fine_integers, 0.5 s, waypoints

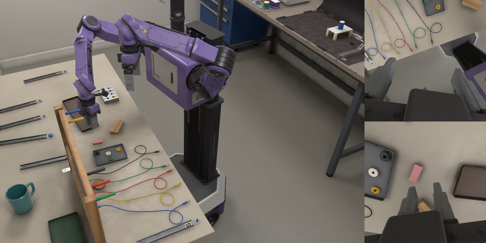R 498 -56 100, 1 0 -100, 23 -97 1, 28. L 393 177 417, 0 0 -100, -70 -71 0, 94. Base. Camera 962 1199 1169, -47 -61 -64, -79 62 0
49756,-5630,9998,31157,3653,150,2784,39253,17702,41688,-29056,11911,0,9400,0,0,0

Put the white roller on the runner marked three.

49112,6093,6382,30140,8852,38,2784,39288,17710,41657,-29059,11914,-2,9400,-2,1,1
